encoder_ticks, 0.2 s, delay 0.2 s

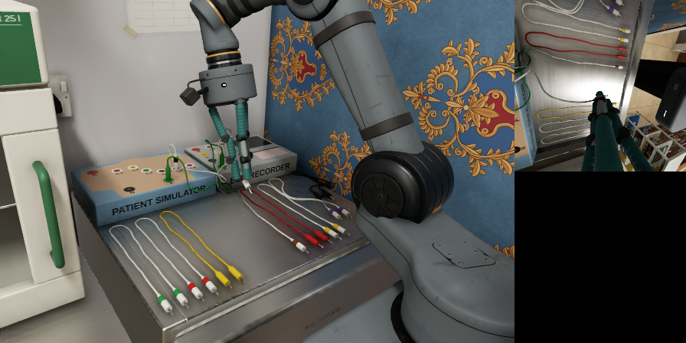R joints 23 -31 27 83 -33 104 16, 511 -19 133, -28 -5 -96, -62 -75 22, 13. Torso joints 698. Camera -55 392 451, 72 -56 -41, -60 -80 5
2305,1698,2360,2994,1670,3234,2234,13,698

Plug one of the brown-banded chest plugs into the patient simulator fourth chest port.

2235,1719,2336,2866,1613,3208,2364,0,698
